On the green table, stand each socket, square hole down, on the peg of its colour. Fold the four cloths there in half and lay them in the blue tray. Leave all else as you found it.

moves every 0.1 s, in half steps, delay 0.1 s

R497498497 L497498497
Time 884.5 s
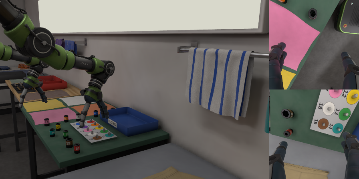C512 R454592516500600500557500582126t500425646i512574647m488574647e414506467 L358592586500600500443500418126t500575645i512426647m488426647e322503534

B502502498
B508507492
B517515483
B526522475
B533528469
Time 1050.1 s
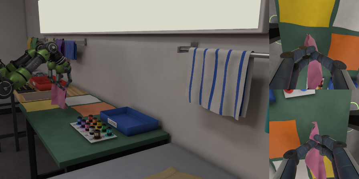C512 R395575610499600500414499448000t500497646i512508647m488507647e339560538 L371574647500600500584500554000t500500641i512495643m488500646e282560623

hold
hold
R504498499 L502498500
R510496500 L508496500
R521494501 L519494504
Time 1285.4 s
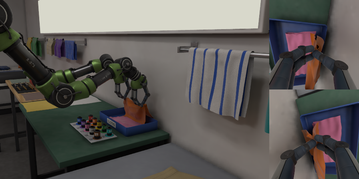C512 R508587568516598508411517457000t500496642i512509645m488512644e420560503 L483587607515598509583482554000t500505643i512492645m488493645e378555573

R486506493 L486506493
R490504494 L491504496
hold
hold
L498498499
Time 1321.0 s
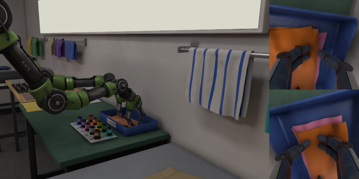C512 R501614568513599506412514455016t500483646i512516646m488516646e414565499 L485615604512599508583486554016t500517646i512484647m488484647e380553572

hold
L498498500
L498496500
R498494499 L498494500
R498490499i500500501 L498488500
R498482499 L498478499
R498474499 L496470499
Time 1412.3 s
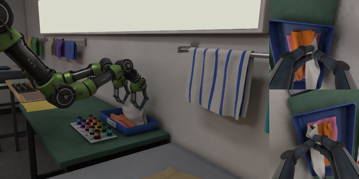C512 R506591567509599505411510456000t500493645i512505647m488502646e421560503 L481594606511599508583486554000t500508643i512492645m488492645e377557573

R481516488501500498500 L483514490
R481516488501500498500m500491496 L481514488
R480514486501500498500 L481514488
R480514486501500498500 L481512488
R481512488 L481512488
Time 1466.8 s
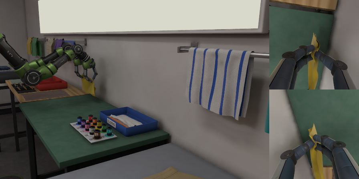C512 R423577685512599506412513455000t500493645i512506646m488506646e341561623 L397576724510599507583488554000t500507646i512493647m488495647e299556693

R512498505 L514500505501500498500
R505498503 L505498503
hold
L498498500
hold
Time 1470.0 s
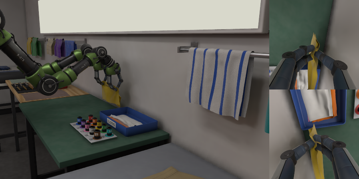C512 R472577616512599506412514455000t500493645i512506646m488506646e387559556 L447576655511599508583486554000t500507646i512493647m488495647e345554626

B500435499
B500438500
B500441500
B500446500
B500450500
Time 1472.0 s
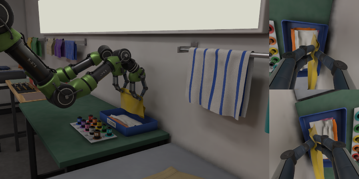C512 R505577565512599506412514455000t500493645i512506646m488506646e422559502 L480576604511599508583486554000t500507646i512493647m488495647e380554572

R506500509 L506502509
R511504512501500496500 L511502512503500495500
R518506514503500495500 L515504513503500495500
R520508514502502493500 L516508515502500493500
R517510512502502493500 L516510515503500495500
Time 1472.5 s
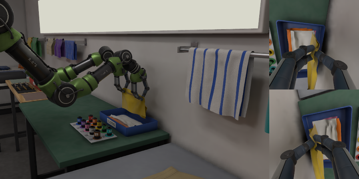C512 R508579568515599508412517456000t500493645i512506646m488506646e423559503 L483577607514599509583483554000t500507646i512493647m488495647e381554573

R515512513502500493500 L516510515503500495500
R513514511503500495500 L513510511503500495500
R513516509503500495500 L513512509503500495500
R512518507 L510514508503500495500
R510518508 L510516508
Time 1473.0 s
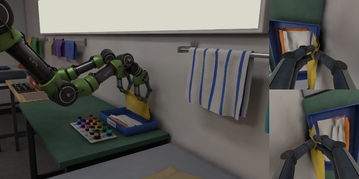C512 R512582570518598509412520456000t500493645i512506646m488506646e423558504 L486580610517598511582480554000t500507646i512493647m488495647e381553574

R508520506501500498500 L508518508
R508522506 L508522506501500498500
R505524505501500498500 L505522505
R505522503 L502520501
R500516500 L500514502
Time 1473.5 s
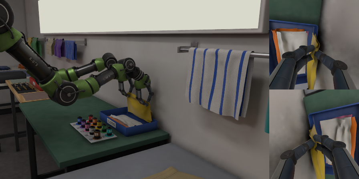C512 R514587572520597510413522457000t500493645i512506646m488506646e424557504 L489585611519597512582478553000t500507646i512493647m488495647e382553574

R500510500 L500510500
hold
hold
hold
hold
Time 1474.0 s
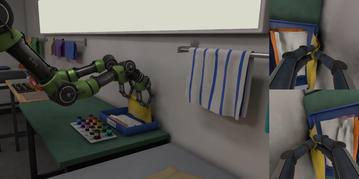C512 R515589572520597510413523457000t500493645i512506646m488506646e424558504 L489587612519597512582477553000t500507646i512493647m488495647e382553574

hold
L496498501
L496496501
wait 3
R498500499 L498500499
R498502499 L496502499
R496508499 L496506499
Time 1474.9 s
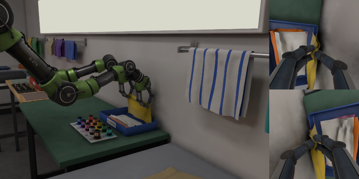C512 R515590572520597510413523457000t500493645i512506646m488506646e424558504 L489587612519597512582477553000t500507646i512493647m488495647e382553574

R496512499 L494508499
R494516499 L493512498
R493516498 L491514498
R491514498 L491514496
R491512496 L491514496
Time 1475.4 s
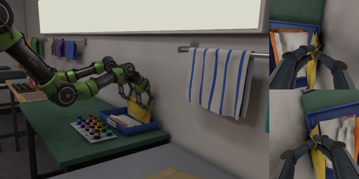C512 R514593572520597510413522457000t500493645i512506646m488506646e423558503 L488589611519597512582477553000t500507646i512493647m488495647e381554574

R491510496 L490512494
R490510494 L488510493
R488508493 L486508491
R486508491 L484508492
R484508492 L483510490
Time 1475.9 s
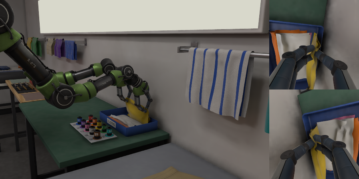C512 R512596571520597510413523457000t500493645i512506646m488506646e421560502 L486592610519597512582477553000t500507646i512493647m488495647e378556573

R484508492 L483508490
R486506491 L483508490
R486508491 L484510492
R486508491 L486512491
R486508493 L487510491
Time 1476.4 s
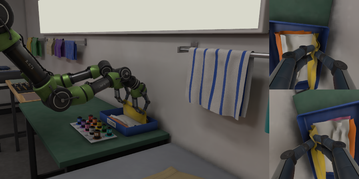C512 R510598569520597510413523457000t500493645i512506646m488506646e418562500 L483594608519597512582477553000t500507646i512493647m488495647e375559572

R488510493 L487512491
R488512493 L486512491
R488512493 L486512493
R488510493 L488512493500502500500
R488510493 L488512493
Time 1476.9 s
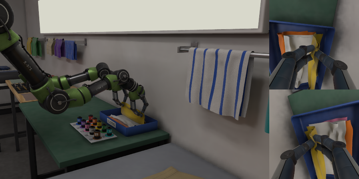C512 R507600568520597510413523457000t500493645i512506646m488506646e416564498 L481597606519597512582477553000t500507646i512493647m488495647e372561571

R488512493 L488514493
R488512493 L486514493
R488510495 L486514493
R490510494 L488512493
R490510494 L488512493
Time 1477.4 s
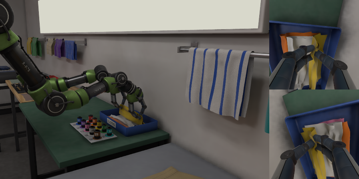C512 R505603566520597510413523457000t500493645i512506646m488506646e414566496 L478601605519597512582477553000t500507646i512493647m488495647e369563570

R490512492 L488514495
R488512493 L488514495
R488512493 L488514495
R490510494 L488514493
R490510494 L488514493
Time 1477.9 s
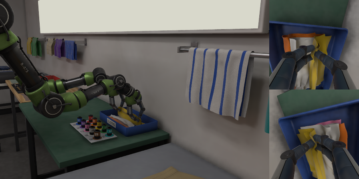C512 R503606565520597510413523457000t500493645i512506646m488506646e412567495 L476604604519597512582478553000t500507646i512493647m488495647e367565569

R490510492 L488514493
R488510493 L488512493
R488508493 L486512493
R488506493 L486510491
R486506491 L484510492
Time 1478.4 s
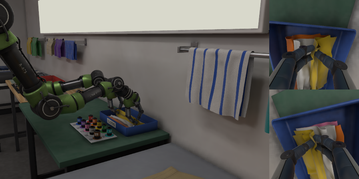C512 R501609563520597510413523457000t500493645i512506646m488506646e410569493 L473608602519597512582478553000t500507646i512493647m488495647e364566568

R486506491 L486510491
R486506491 L486508491
R486502491 L483506490
R483502490 L483504490
R483500490 L483502490
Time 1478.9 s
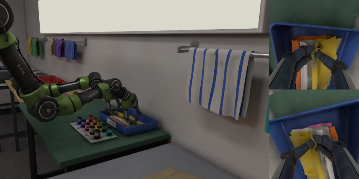C512 R498610562520597510413523457000t500493645i512506646m488506646e407570491 L471610600519597512582477553000t500507646i512493647m488495647e361568567

R486500491 L486500491
R488498495 L488500493
R491500496 L491498496
hold
L498498499
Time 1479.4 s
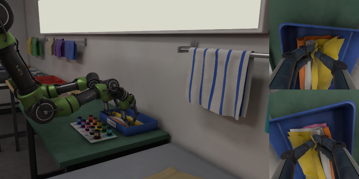C512 R495611560520597510413523457000t500493645i512506646m488506646e405571489 L468610598519597512582477553000t500507646i512493647m488495647e358569566

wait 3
R498496499499500502500m500491496
Rt500506496i500495497m500496497 L498498499499500502500t500491496i500506497m500505497
R498496499497500505500t500496499i500505499m500505499 L498498499497500505500t500503499i500497499m500495499
R497498497497500505500t500488501i500511500m500511500 L496498499495500505500t500511500i500490500m500488500
R497498497498500507500t500487502i500512501m500512501 L496496499496500507500t500512500i500489500m500487500
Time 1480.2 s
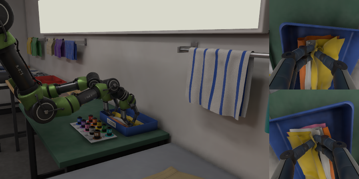C512 R495610560519598509412521456000t500493644i512507646m488507645e406571490 L468610598518598511582479553000t500508645i512492647m488494646e359569566

R495498497496500509500 L496496499496500507500
R496496499496500509500t500497501m500504501 L495496497496500509500i500496500m500496500
R496496499494500510500 L493498498494500510500t500501500i500499500
R493496496495500512500 L493496498492500510500
R490496494493500514500 L493496496491500513500
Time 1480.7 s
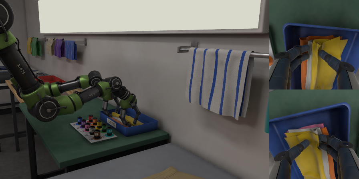C512 R495610559512599506411514456020t500481646i512518647m488518647e408570491 L467610598511599508583486553020t500519645i512482647m488482646e361568567

R490496494493500514500 L493496496491500514500
R490496494493500514500 L495494495491500514500
R490494494491500514500 L493494496491500514500
R491492496493500514500 L493494496491500513500
R493490496495500512500 L493490498494500510500
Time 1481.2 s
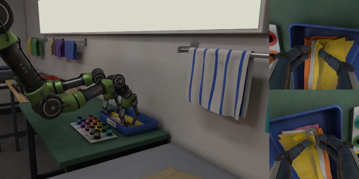C512 R493610558501600501410501455020t500481646i512518647m488519647e411568494 L465609597501600501584499554020t500519645i512482647m488482646e366565569

R493490496496500509500 L495490497496500507500
R495484497 L496484499
R498478499 L498478500
R500474498 L498474500
R500470500 L500470500
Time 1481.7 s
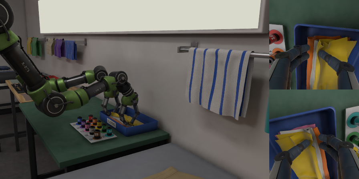C512 R492607557495600498411495455020t500481646i512518647m488519647e414566495 L465607596496600497584505554020t500519645i512482647m488482646e369563569

R502468501501500498500 L502470501
R505468505501500496500 L505468505501500498500
R510472508501500496500 L510472508503500495500
R515476511503500495500 L515476511503500495500
R517482512503500495500 L517482512503500495500
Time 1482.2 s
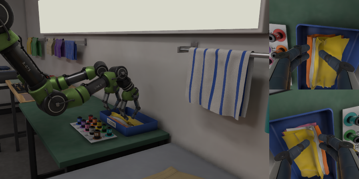C512 R493601558497600498411496455020t500481646i512518647m488519647e415565497 L466601597497600498584504554020t500519645i512482647m488482646e370562570

R517488512503500495500 L517488512503500495500
R515492511 L515492511
R510494508 L512494507
R505494505
hold
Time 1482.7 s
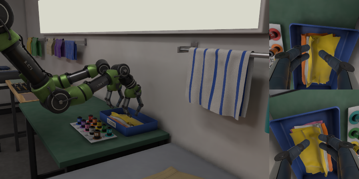C512 R497598561499600500411499455020t500481646i512518647m488519647e417564499 L470598600500600500584500554020t500519645i512482647m488482646e373560571

L498498500
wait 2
R500500500 L498500500
R502502501 L500500502501500498500
R505502505 L503502505
R506504507 L506504507503498495500
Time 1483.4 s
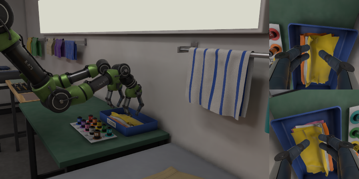C512 R497598561500600500411500455020t500481646i512518647m488519647e418563499 L471598600500600500584500554020t500519645i512482647m488482646e373560571

R506506509500500498500 L507506511503498495500
R509508510 L507508511505500495500
R509508510 L509508510505500495500
R511508510 L509508510502500493500
R508510508 L509510510502500493500
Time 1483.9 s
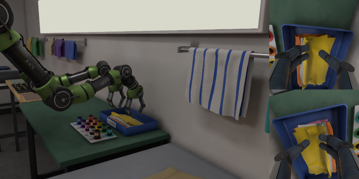C512 R500600564500600500410500455020t500481646i512518647m488519647e419562500 L473600603503600503584496554020t500519645i512482647m488482646e373560571

R508510508 L507510511503500495500
R506512509 L508510508505500495500
R506512507 L508510506
R506512507 L508512506503500495500
R505512505 L506512507502500493500
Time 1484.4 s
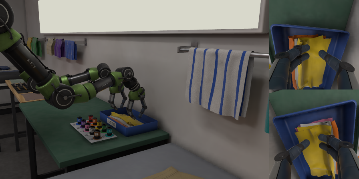C512 R502603566500600500411500455020t500481646i512518647m488519647e421560502 L475602605507600505583491554020t500519645i512482647m488482646e373560572

R503514505 L508512506502500493500
R503516505 L505514505503500495500
R504516507 L507514504503500495500
R503516505 L505514505503500495500
R503516503 L503514503503500495500
